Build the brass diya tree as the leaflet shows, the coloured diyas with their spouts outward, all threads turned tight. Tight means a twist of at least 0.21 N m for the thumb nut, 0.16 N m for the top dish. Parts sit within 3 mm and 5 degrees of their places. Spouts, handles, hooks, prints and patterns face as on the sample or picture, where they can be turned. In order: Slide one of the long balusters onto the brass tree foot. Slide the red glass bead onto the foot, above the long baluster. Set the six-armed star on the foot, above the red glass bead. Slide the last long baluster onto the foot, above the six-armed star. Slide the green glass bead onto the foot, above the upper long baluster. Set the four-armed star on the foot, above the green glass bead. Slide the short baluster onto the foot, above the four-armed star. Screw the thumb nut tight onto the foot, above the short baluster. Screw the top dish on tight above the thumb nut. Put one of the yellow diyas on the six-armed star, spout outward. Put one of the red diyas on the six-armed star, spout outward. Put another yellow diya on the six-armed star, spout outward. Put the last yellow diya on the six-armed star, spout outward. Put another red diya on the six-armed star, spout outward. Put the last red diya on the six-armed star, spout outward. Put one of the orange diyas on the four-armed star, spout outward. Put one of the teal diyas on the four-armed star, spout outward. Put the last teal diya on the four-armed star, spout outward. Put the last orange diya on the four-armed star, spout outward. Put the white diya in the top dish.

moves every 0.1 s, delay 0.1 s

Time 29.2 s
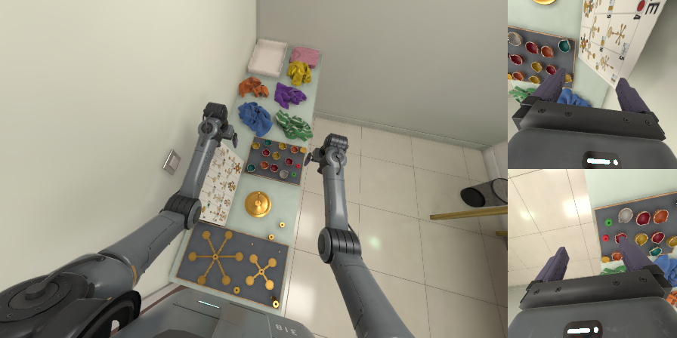C568 R577696335500600500403500523094e561634247 L464681358500600500403500524094e444637270 E514568

hold
L499500497501500500500
L498500492504500499500
L497500482508500498500
L496499473511500497500
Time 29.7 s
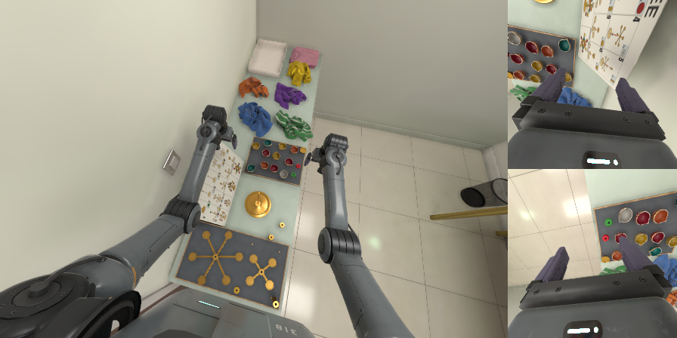C568 R577696336500600500403500523094e561634247 L464681354501600507403500524094e443642263 E514568

L494499466514500496500
L493498463516500496500
L493498461517500496500
L493497460517500495500
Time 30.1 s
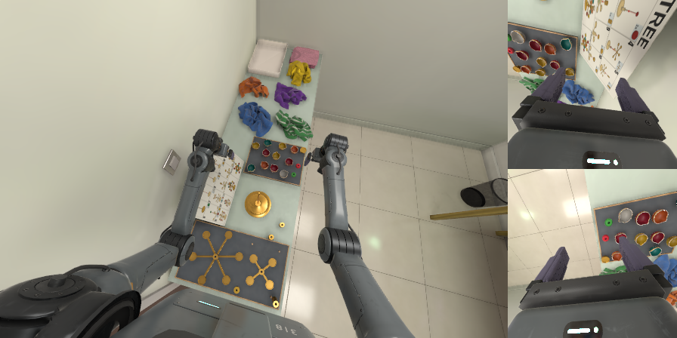C568 R577696335500600500403500523094e561634247 L461680338507595530403500524094e436651236 E514568

L492496460517500495500
L492496461518500496500
L493496463517500496500
L494497465515500496500
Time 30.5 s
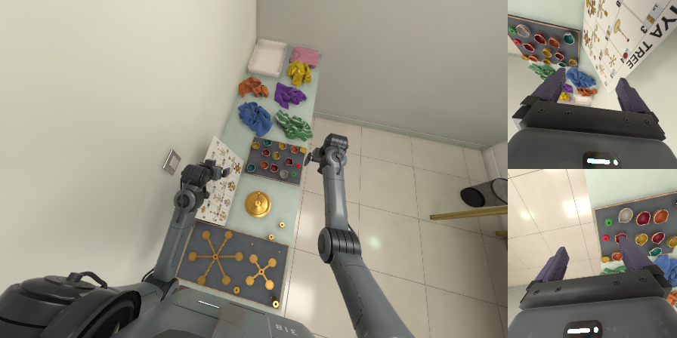C568 R577696335500600500403500523094e561634247 L458678322512585552403500524094e430651212 E514568

L495497472512500497500
L496498481508500498500
L498499491505500498500
L500500497502500499500
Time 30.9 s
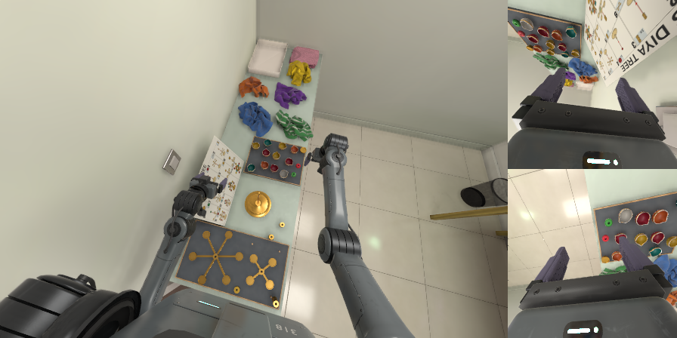C568 R577696335500600500403500523094e561634247 L457677311516575564403500523094e422644190 E514568

hold
hold
hold
B500498502
B500495508
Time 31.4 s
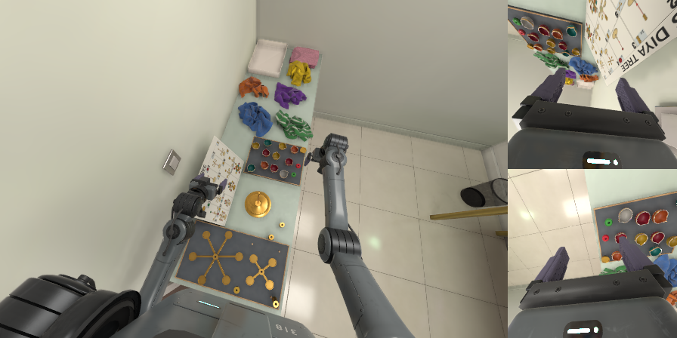C568 R577696335500600500403500523094e561634247 L457677311516574565403500523094e422643188 E514568

B500489515
B499483523
B499478531
B500473538
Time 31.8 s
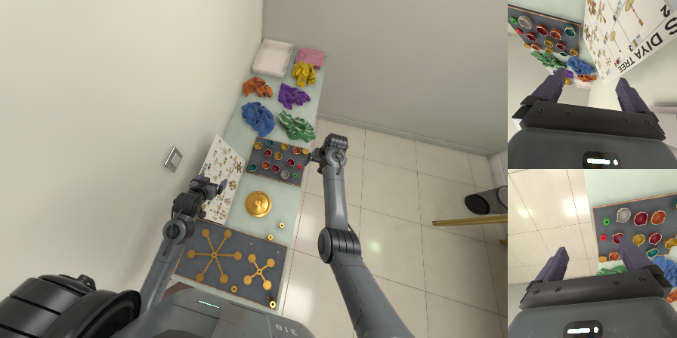C568 R579697333500600500403500525094e563635244 L459678310517574565403500525094e423644188 E514568

B500468544
B500464551
B501460557
B501456562
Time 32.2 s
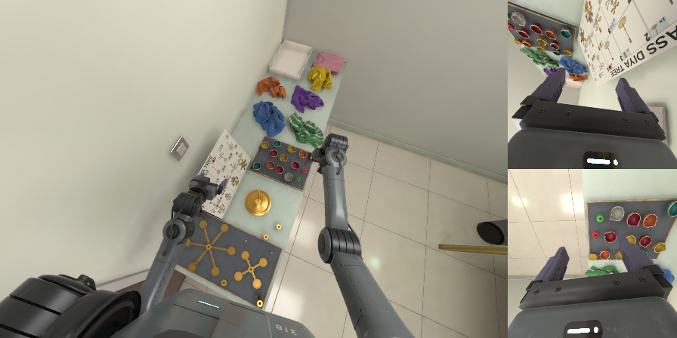C568 R574696332500600500402500520094e563634244 L455677304514574565402500520094e427643178 E514568

B501452566
B501449570
B501447574
B502445577
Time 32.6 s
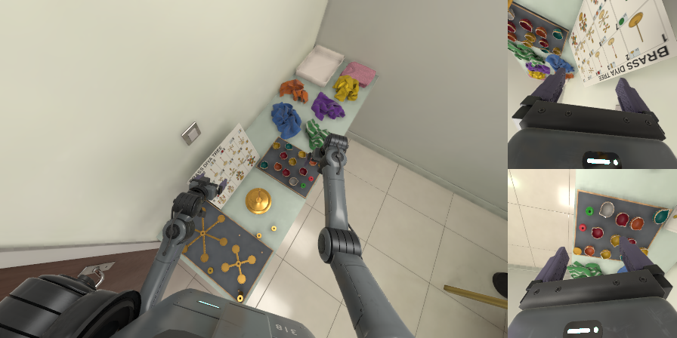C569 R577695333500600500402500520094e566633245 L458677304514574566402500520094e431642177 E514568

B502444579
B502443580
B502442581
B502442581
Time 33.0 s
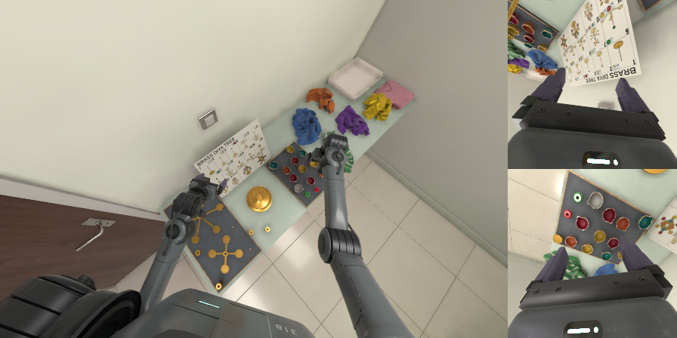C567 R574697337500600500402500518094e565634249 L455678306513574566402500518094e431644179 E514568

B502443580
B502444579
B502446576
B501448573
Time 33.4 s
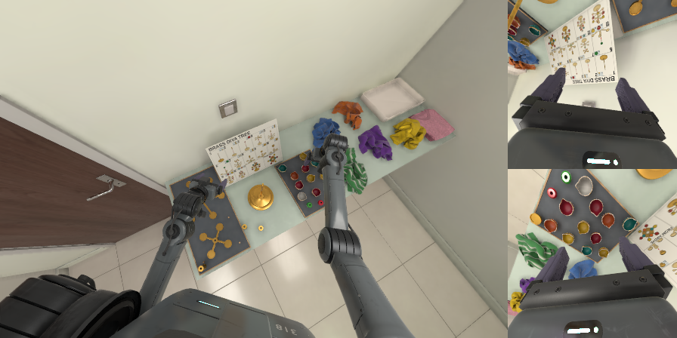C568 R578693337500600500402500518094e568631249 L459675306512574566402500518094e435640180 E514568

B501450570
B501453565
B501457560
B500461555
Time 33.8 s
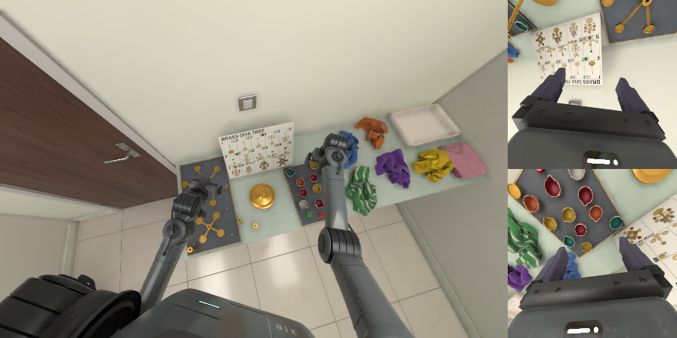C568 R573696331500600500402500520094e561633243 L454677302514574565402500520094e425643177 E514568

B500465549
B500470543
B500475536
B500480528
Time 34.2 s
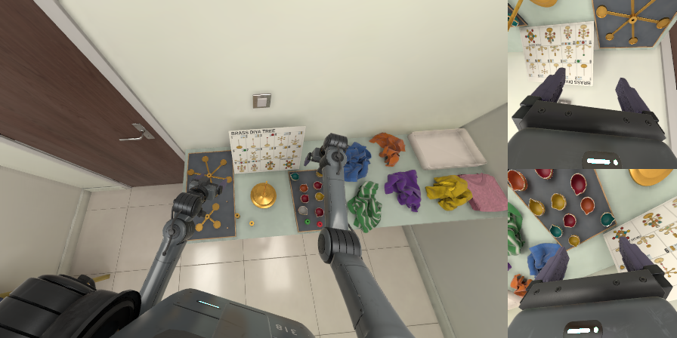C567 R578698341500600500403500523094e563636253 L458680316516574565403500523094e425645192 E514568

B500485521
B499490514
hold
hold
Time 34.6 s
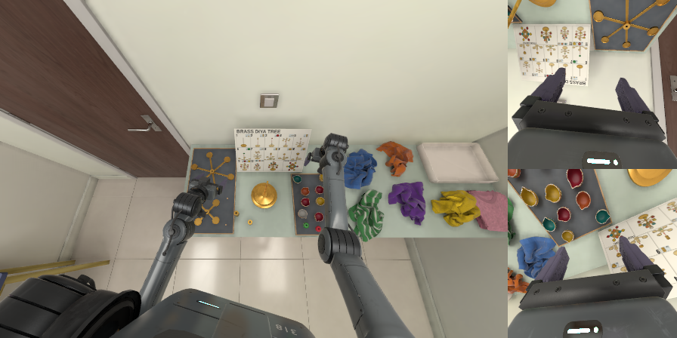C568 R573694333500600500403500523094e558632244 L453676308516574565403500523094e419641186 E514568

hold
hold
hold
E494500
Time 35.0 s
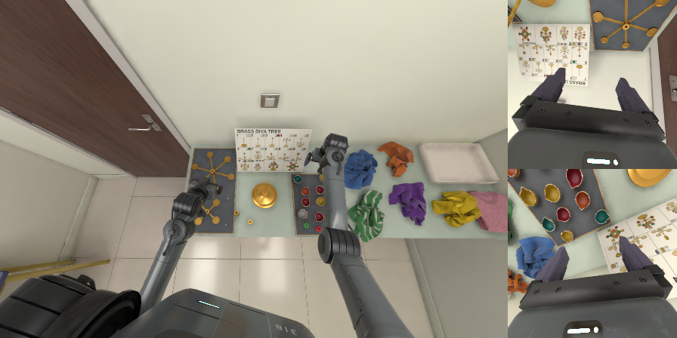C568 R578695332500600500403500525094e561633244 L457677310517574565403500525094e421642188 E514568

E474501
E447501
E427501
E429501
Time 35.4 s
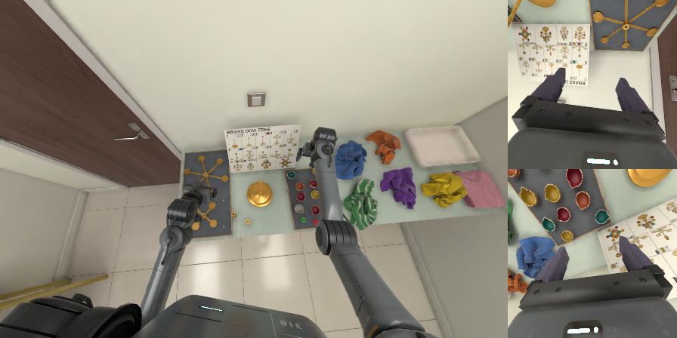C569 R568695339500600500401500515094e560633250 L450676305510574566401500515094e426642180 E507569

E451501
hold
hold
hold
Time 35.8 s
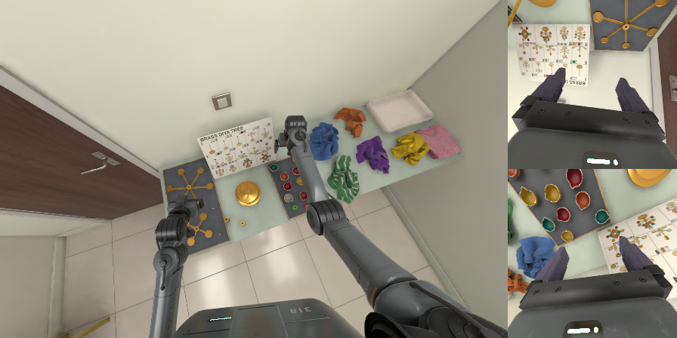C568 R541698356500600500401500489094e556636268 L436679293493574567401500489094e445645166 E494569

hold
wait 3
R502502500
R507507499502501499500
R514513497504502498500
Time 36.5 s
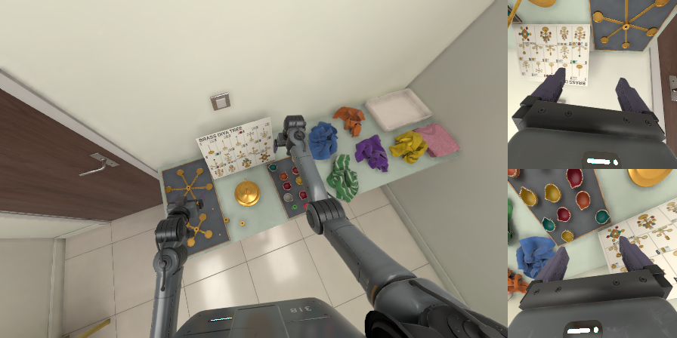C568 R540699357500600500401500488094e556636268 L436679292492574566401500488094e446645165 E494569

R520519494505502498500
R526524493507502497500
R532528491509503496500
R537531487510503496500e524517470
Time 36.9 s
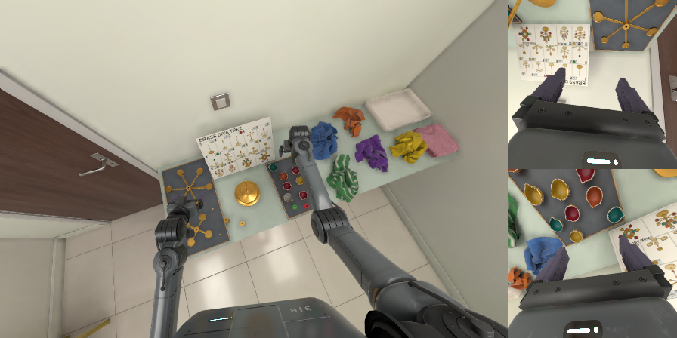C568 R552710354505599512400506493094e563643259 L436679292492574566401500488094e446645165 E494569

R539531484511502495500e528517465
R541530480512500495500e529516460
R539528476513499496500e530514456
R538524473514498497500e531510453
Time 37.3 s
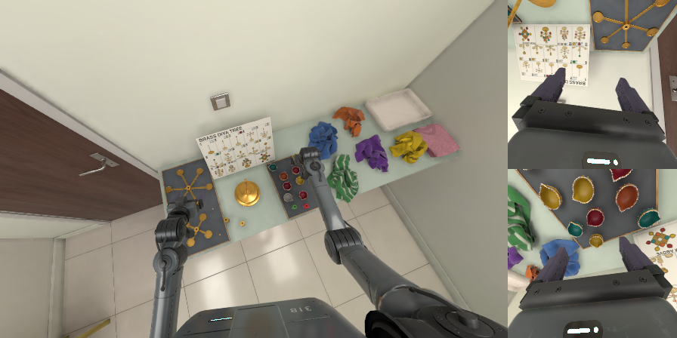C568 R570723346512595529401514496094e576650242 L436679292492574566401500488094e446645165 E494569

R533520470514496498500e532506451
R527515467513494499500e532501450
R520511464512493500500e532497451
R513507463511492502500e531492453
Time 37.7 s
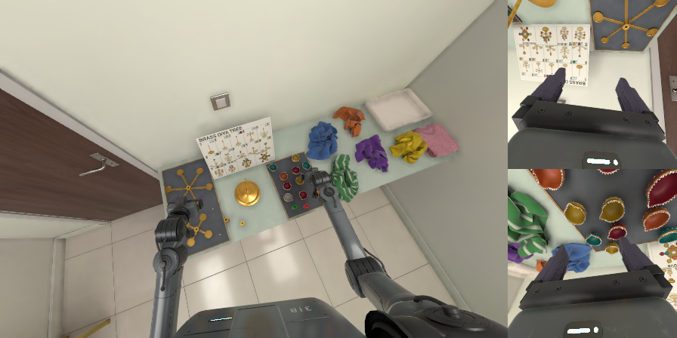C568 R583730331510587549402517491094e591650221 L436679292492574566401500488094e446645165 E494569

R506503462510491504500e530488456
R501500462509490505500e528485459
R495498462507490506500e525484464
R491496464506491507500e523483469
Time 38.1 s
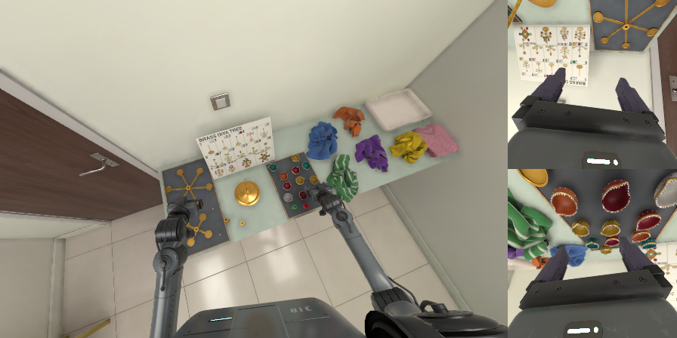C568 R584730316498580559403512480094e601646207 L436679292492574566401500488094e446645165 E494569

R489495467505491507500e520483474
R489495470503492507500e517484479
R490495475502493506500e513487484
R492495481501495505500e510490489
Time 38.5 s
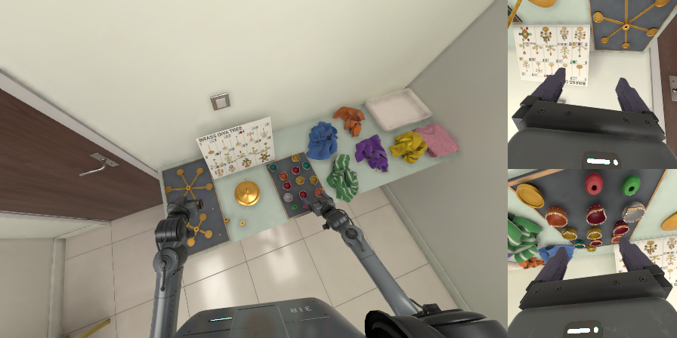C568 R580728302482576563405504468094e610639195 L436679292492574566401500488094e446645165 E494569

R494497487500497503500e507493493
R497498495
R499500499
hold
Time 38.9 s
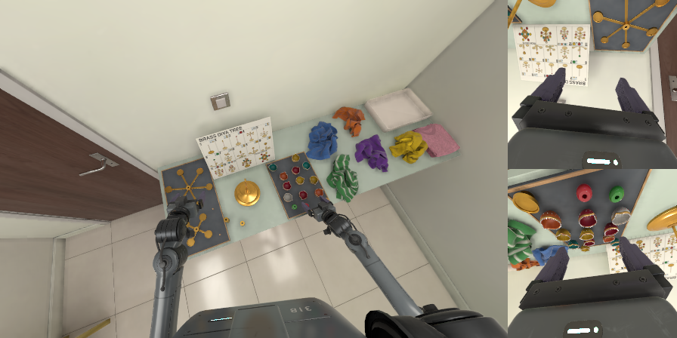C568 R578727297477575562407500464094e613635191 L436679292492574566401500488094e446645165 E494569

hold
R500507500500500501460 L503506498500502500460
R500515500501500501460 L506513496500505500460
R500525500501500500460 L510522493500509500460
R499531500 L515531490500512500500
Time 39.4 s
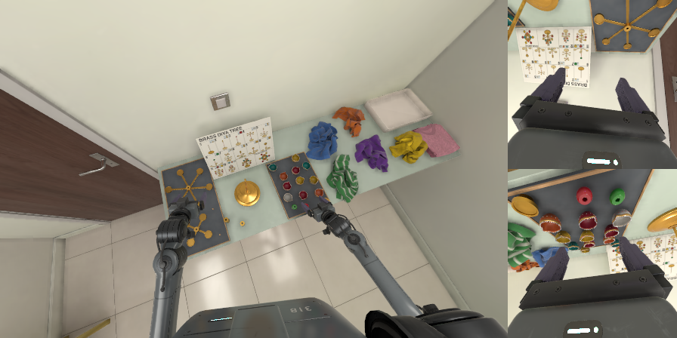C568 R578730297476574563406500465094e612637192 L437682291494574567400500492094e446645164 E494569

R499526500500500500465 L519538488500514500500
R500517500 L521541487500516500462
R501509500 L521543486500517499500
R500503500 L521543486500517499500
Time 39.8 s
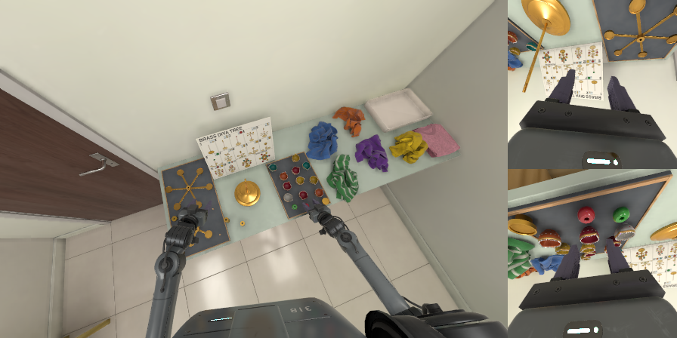C568 R578742297476574563407500464049e607641197 L446700286510574566401500516047e439643161 E494569

L521542486500517500500
L521543485500517500500
L521543485500517500500
L520542486500517500500
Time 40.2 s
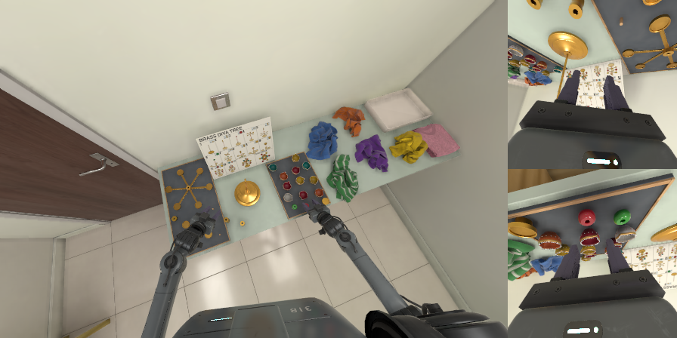C568 R578742297476574563407500464049e607641197 L454717280525574562407500538045e434643163 E494569

L519539486500515500500
L516533488499513500500
L511524491499510500500
L506514495500506500500
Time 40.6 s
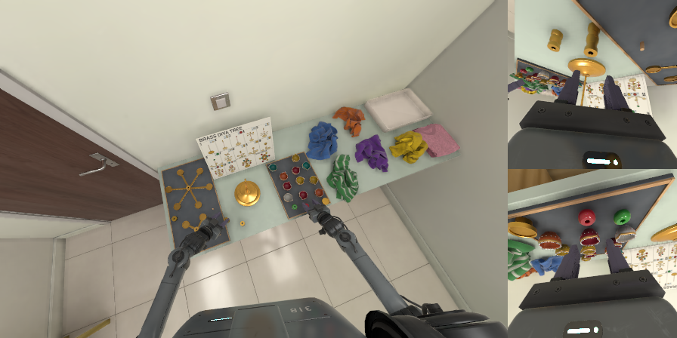C568 R578742297476574563407500465049e607641197 L463735274539574554419500558045e430646170 E494569

L503507497500503500500
L502502499
L501501500
hold
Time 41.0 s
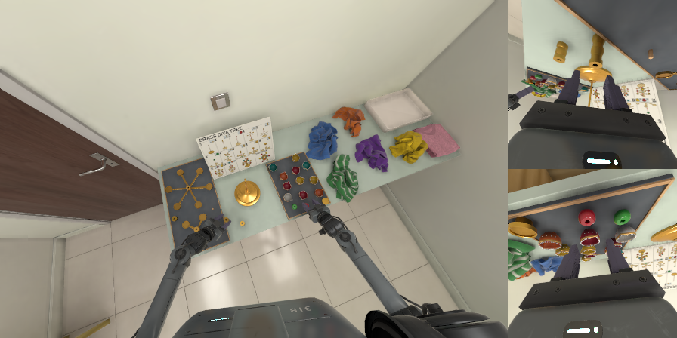C568 R578742297476574563407500464049e607641197 L465739273542574552422500563045e428647173 E494569

hold
hold
L501505502
L502512504
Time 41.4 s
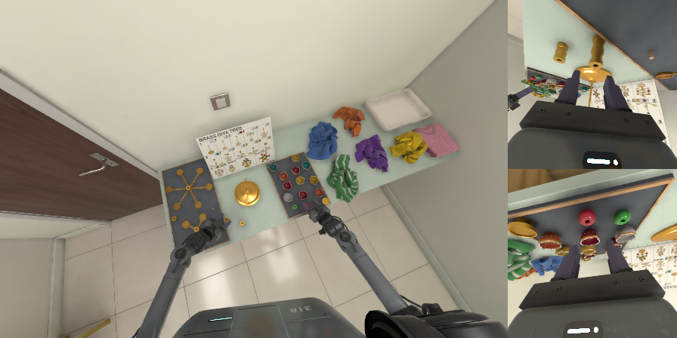C568 R578742297476574563407500464049e607641197 L465740273542574552422500563045e429647174 E494569

L502521504
L501527502
L500524500
L500516500
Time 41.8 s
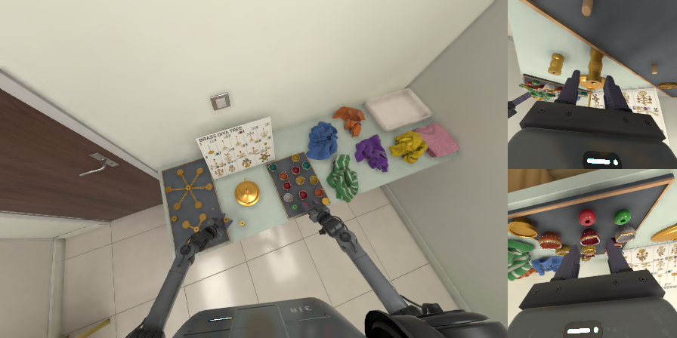C568 R578742297476574563407500465049e607641197 L466750274542574552422500563045e431650181 E494569

L500508500
hold
hold
L499500500500500500460
L499500500500500500460
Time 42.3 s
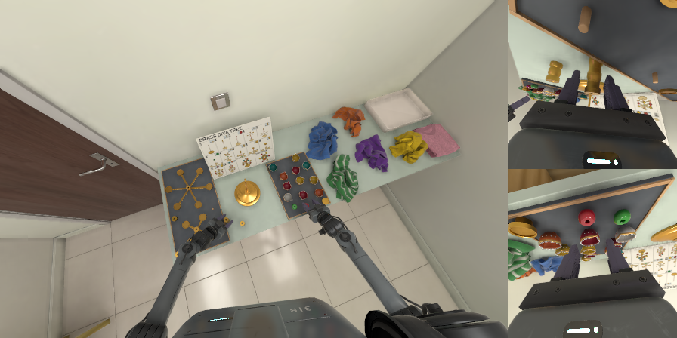C568 R578742297476574563407500464049e607641197 L466752274542574552422500563045e431650182 E494569

L500500500500500500460
L500500500500500500460
hold
hold
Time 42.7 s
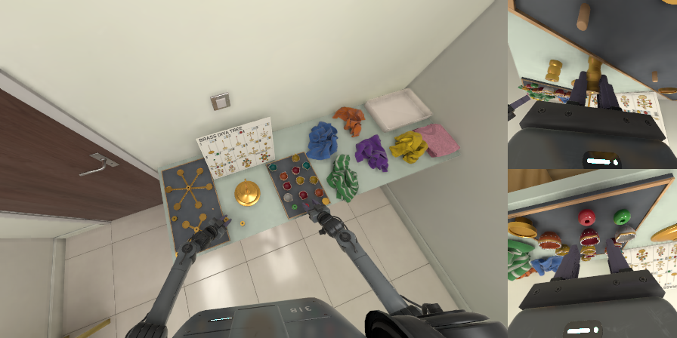C568 R578742297476574563407500464049e607641197 L465752275542574552422500563023e431650182 E494569

hold
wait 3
L500494499
L501485499e502497489
L502471503
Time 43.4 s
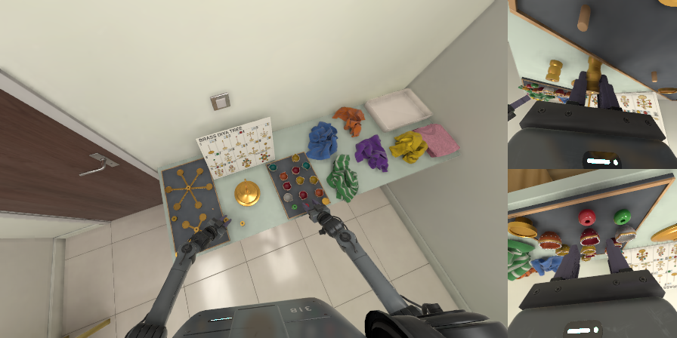C568 R578742297476574563407500464049e607641197 L465750274542574552422500563024e431649179 E494569

L504460506
L508455513500501500500
L514454519500502500500
L517454523501503500500
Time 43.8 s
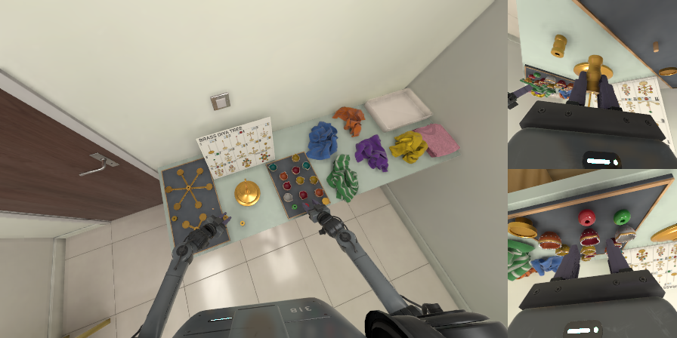C568 R577742297476574563407500464049e607641197 L468732278543575551423500564024e430648175 E494569

L517455524501503499500
L517456524500502499500
L517455524500502500500e506506517
L517455524500503500500e508507520
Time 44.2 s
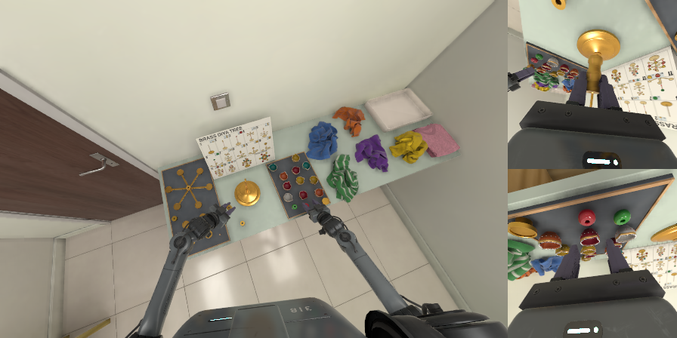C568 R578742297476574563407500464049e607641197 L476712289545574550425500567024e431650180 E494569

L517455525
L517455525500502499500
L518455524501503499500
L517456524501503500500
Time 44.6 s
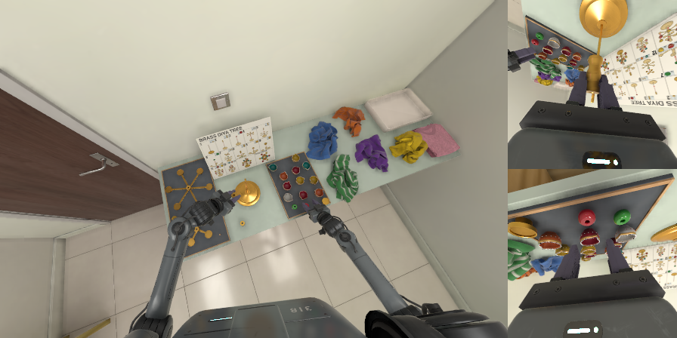C568 R578742297476574563407500465049e607641197 L483692300547574548428500569024e434653193 E494569

L517458524500503500500
L519466527500503500500
L520477528500503500500
L515493519
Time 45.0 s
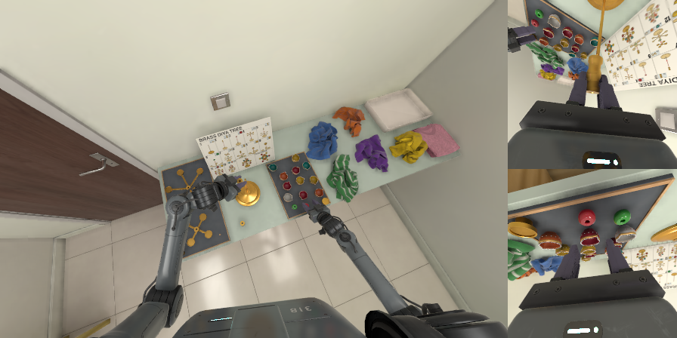C568 R578742297476574563407500465049e607641197 L491676311548574547431499572024e439653212 E494569

L507506509
L502508502500500499500
hold
L499500501
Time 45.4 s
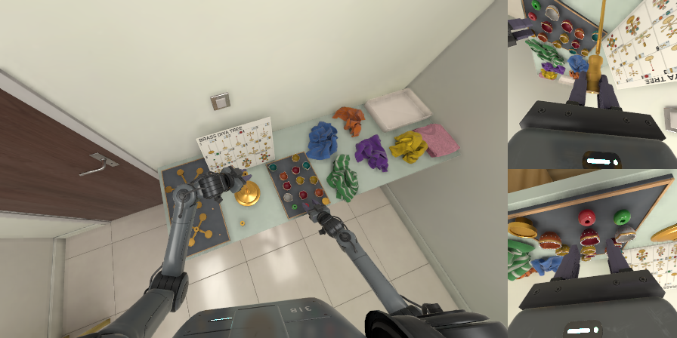C568 R578742297476574563407500464049e607641197 L494677315549574546432500573024e439653214 E494569

hold
L500500500
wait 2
L499504500
L499508501
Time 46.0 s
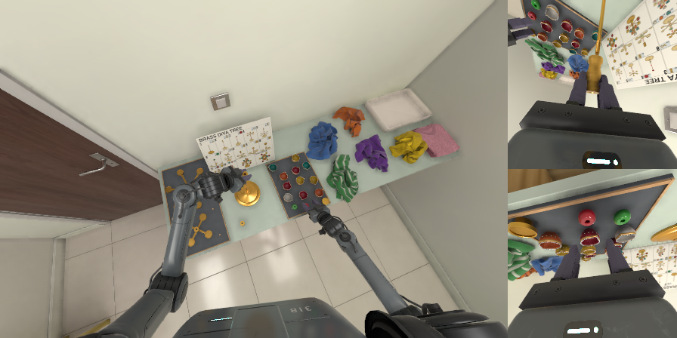C568 R578742297476574563407500464049e607641197 L494677315549574546432500573024e439653214 E494569

L499509501e501501497
L500507500e502501497
L500504500e500500498
L500501500e500499499
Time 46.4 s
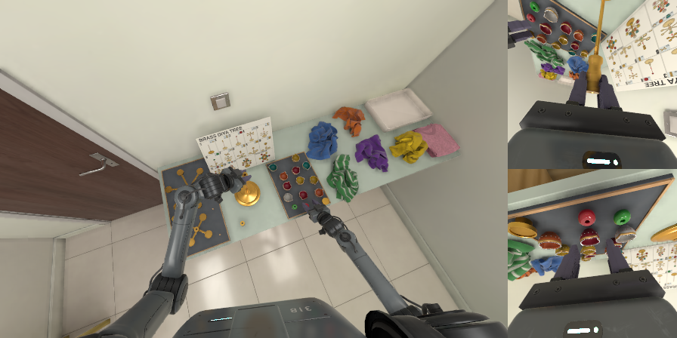C568 R578742297476574563407500464049e607641197 L494681316550574546432500573024e439653213 E494569

hold
hold
L500503500
L500507500
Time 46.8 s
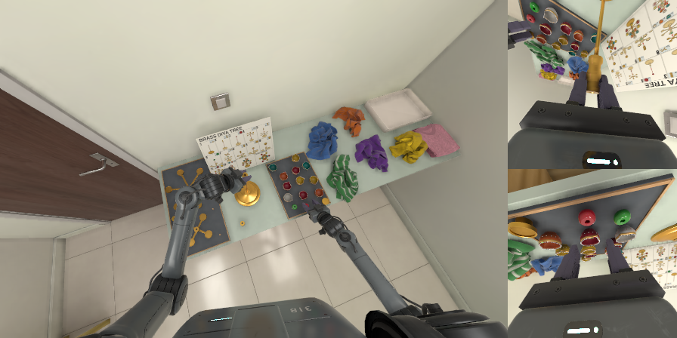C568 R578742297476574563407500464049e607641197 L494681316549574546432500573024e439653212 E494569

L500510500
L500511500
L500510500
L500508500
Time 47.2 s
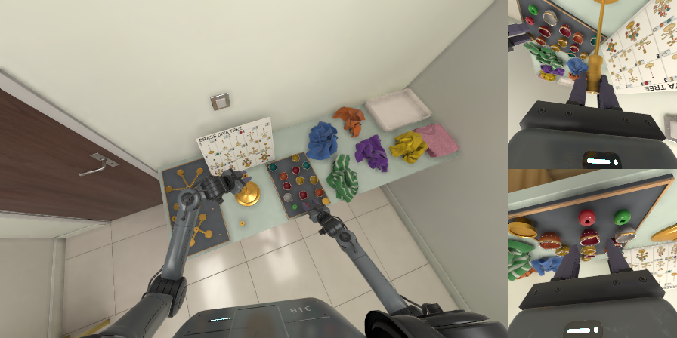C568 R578742297476574563407500464049e607641197 L494685316550574546432500573024e438653211 E494569

hold
hold
hold
hold
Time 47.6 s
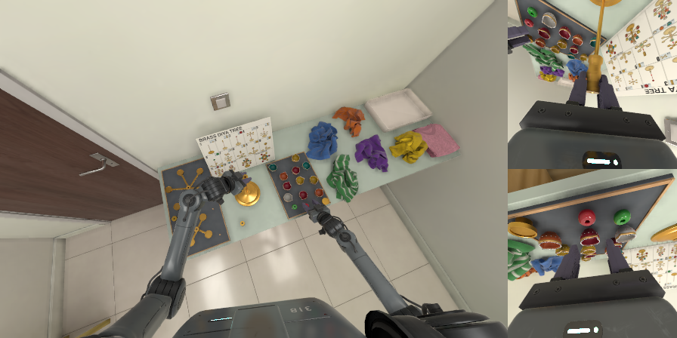C568 R578742297476574563407500464049e607641197 L493687316549574546432500573024e438653210 E494569

L500507500
L500516500
L500528500
L500537501
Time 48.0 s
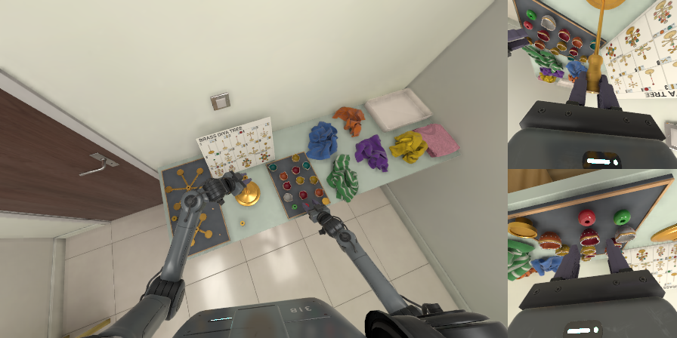C568 R577742297476574563407500464049e607641197 L493695315550574546432500573024e437653209 E494569

L501544501
L500548501
L500549501
L500548500
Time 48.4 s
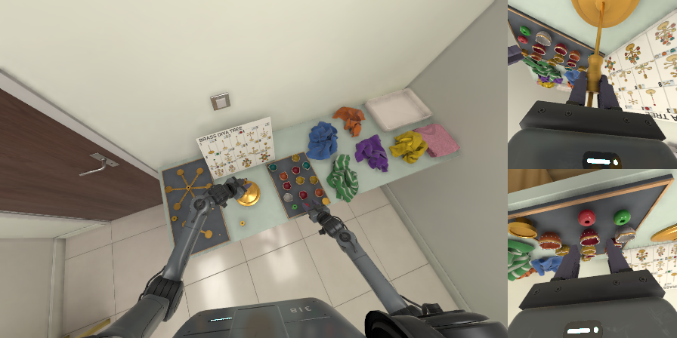C568 R578742297476574563407500465049e607641197 L493713316550574546432500573024e436653210 E494569

L500547500
L500547500
L500542500
L500534500
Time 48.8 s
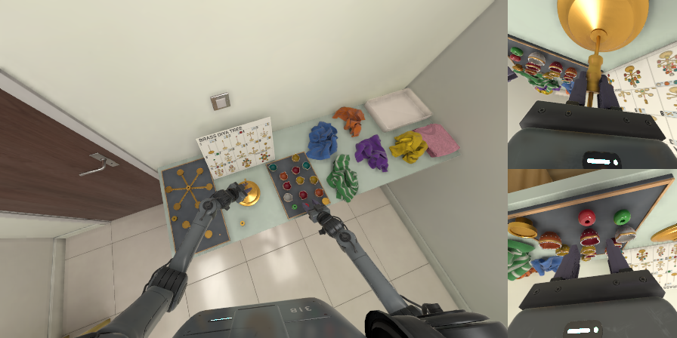C568 R578742297476574563407500465049e607641197 L493734316550573546432500573024e438653215 E494569

L500524500
L500515500
L500506500
hold
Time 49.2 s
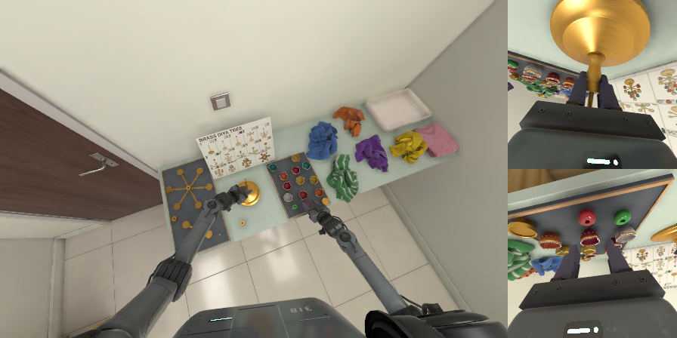C568 R578742297476574563407500464049e607641197 L493743316550573546432500573024e441651222 E494569

hold
R501506500
R501513501
R500521501
R500527501
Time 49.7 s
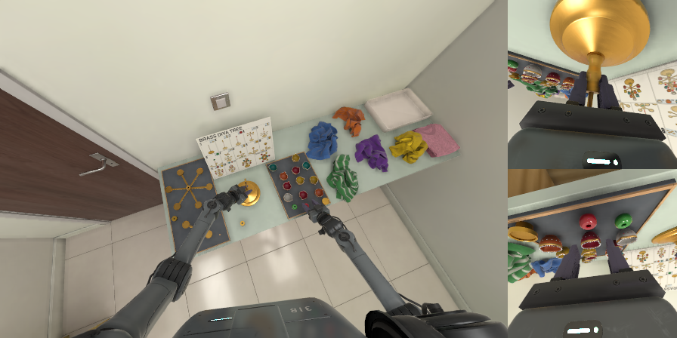C568 R578746297476574563407500464049e604643200 L493743316550573546432500573024e441652222 E494569

R500523500
R500515500
R500508499
hold
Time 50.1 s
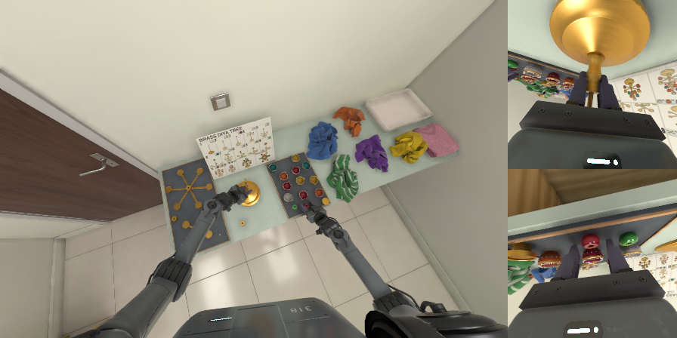C568 R578755297476574563407500464049e601646205 L493743316550573546432500573024e441652222 E494569

R500500500
R501500500499500500460 L500502500500500500518
R501500500499500500460
R500499501500500500460
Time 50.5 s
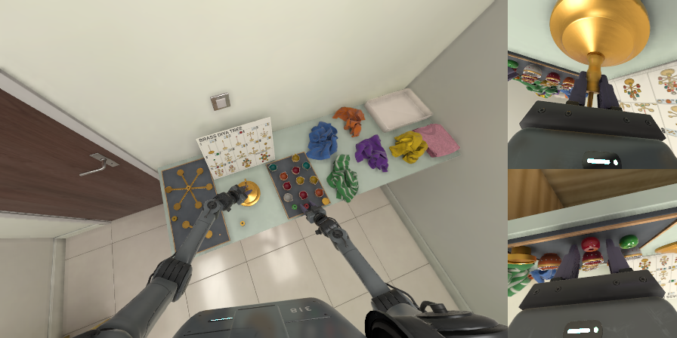C568 R578755297476574562407500464049e601646205 L493743316550573547432500573024e441651222 E494569

L500502500499500501500
R500500500500500500460
R501500499500500500470
hold
